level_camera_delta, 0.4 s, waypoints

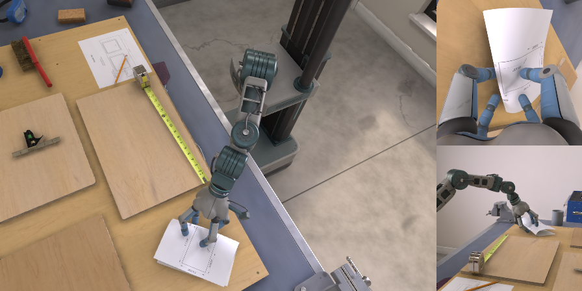R 24 967 269, -28 84 -46, -91 -38 -14, 66, tips 0 -42 157, 42 0 158, 0 42 157, -42 0 158. Camera 1037, 7 86 50, 100 -8 0

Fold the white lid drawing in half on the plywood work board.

R501467503500500500521t500487500i514500500m500513500r487500500
